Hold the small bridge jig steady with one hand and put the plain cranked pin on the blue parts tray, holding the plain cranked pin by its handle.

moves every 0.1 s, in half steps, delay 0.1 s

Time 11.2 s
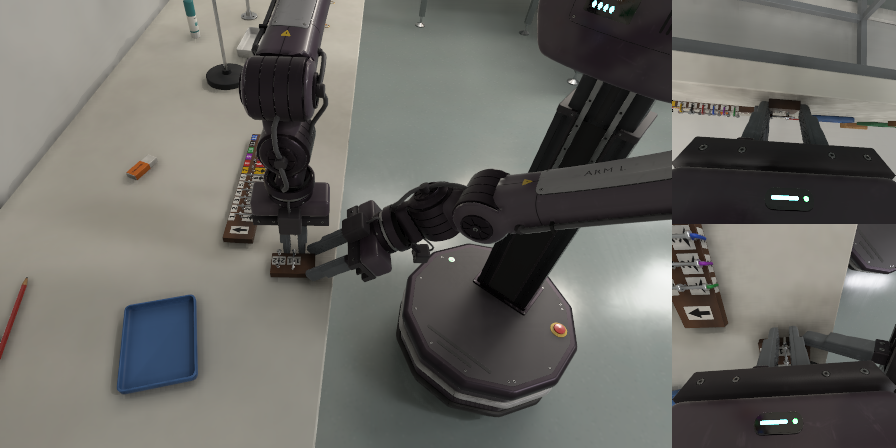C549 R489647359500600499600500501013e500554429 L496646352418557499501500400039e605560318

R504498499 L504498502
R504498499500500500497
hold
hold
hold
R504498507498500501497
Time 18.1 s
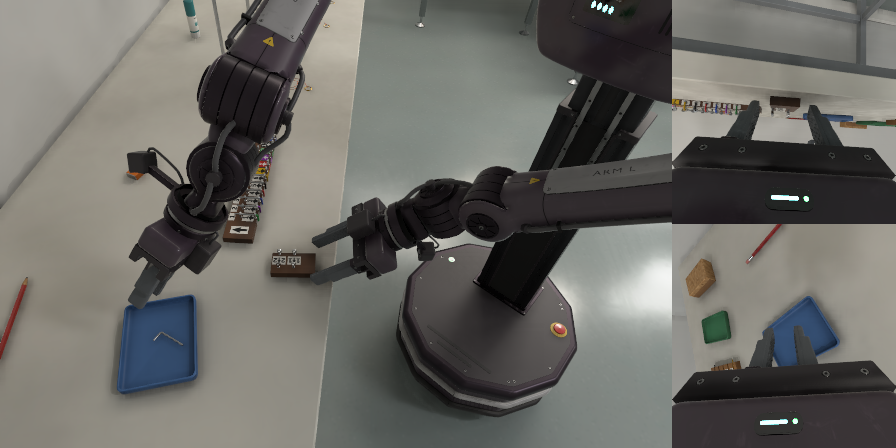C549 R445626324445578470521547585032e507544410 L499644352418557499501500400062e607560317

R512472508 L565436501
R509484505 L558440501
L541454503
L520474502
hold
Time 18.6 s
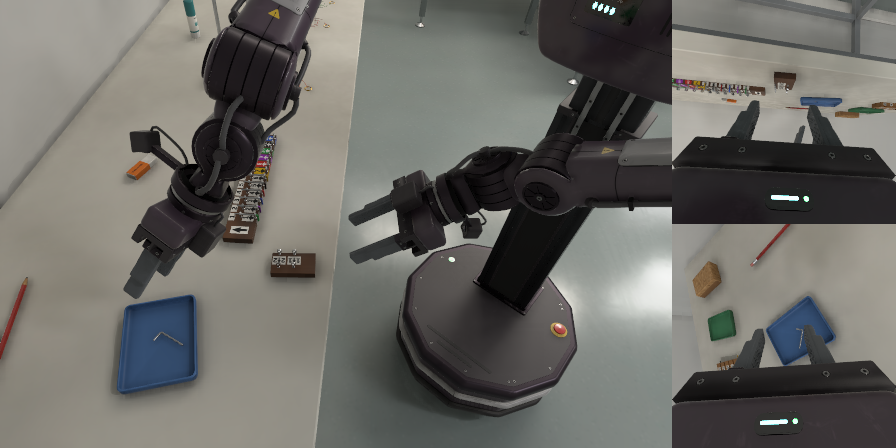C549 R446621326445578471521547586050e506539413 L512630352418557499501500400062e617549307

L503498500
L503498500
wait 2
R503498500
hold
R503498500
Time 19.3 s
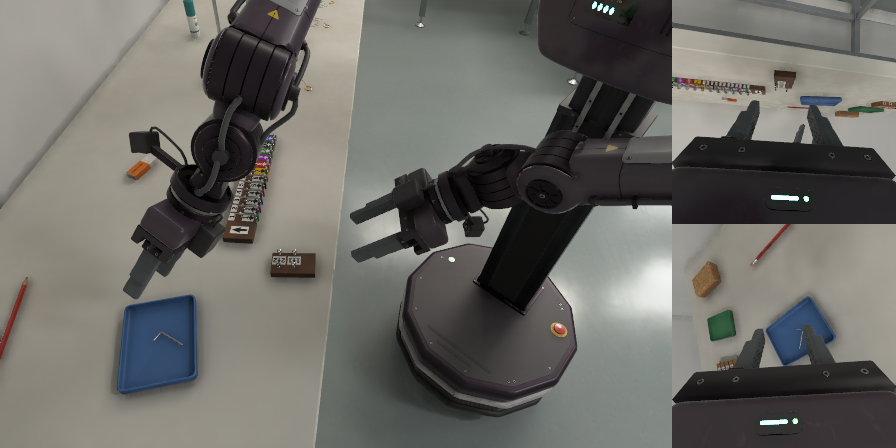C549 R446621326445578471521547586050e506539413 L512629352418557499501500400062e618548307

hold
hold
hold
hold
hold
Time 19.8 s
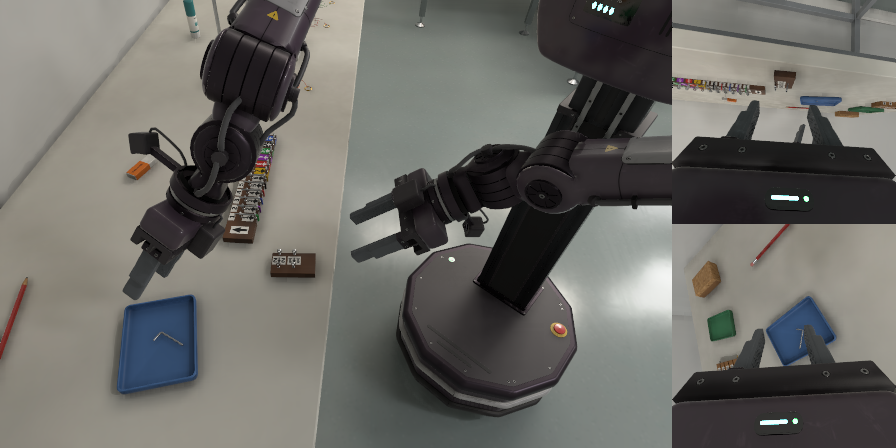C549 R446622325445578471521547586050e506540413 L512629352418557499501500400062e618548307

hold
hold
hold
hold
hold
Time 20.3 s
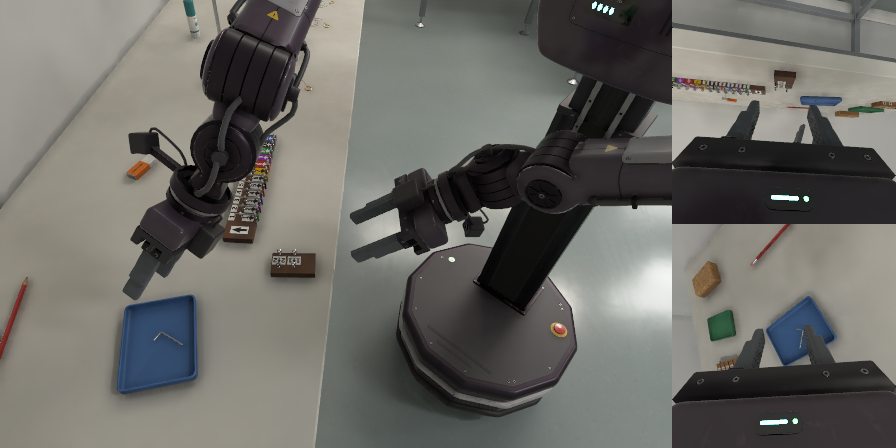C549 R446622325445578471521547586050e506539413 L512629352418557499501500400062e618548307

done
